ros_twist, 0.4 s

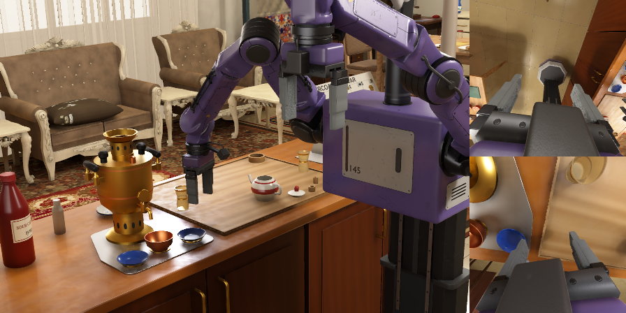R 260 -494 1024, 1 0 -100, -93 -37 -1, 78. L 560 170 1410, 0 0 -100, 0 -100 0, 94. Base. Camera 1405 888 1684, -65 -70 -29, -73 69 -3

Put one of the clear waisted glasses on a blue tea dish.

right_twist: {linear: {x: -0.033, y: -0.184, z: 0.069}, angular: {x: -0.01, y: 0.00, z: -0.58}}
right_gripper: {position: 0.072}
left_twist: {linear: {x: 0.000, y: 0.000, z: 0.000}, angular: {x: 0.00, y: 0.00, z: 0.00}}
left_gripper: {position: 0.094}
cmd_vel: {linear: {x: 0.000, y: 0.000}, angular: {z: 0.000}}
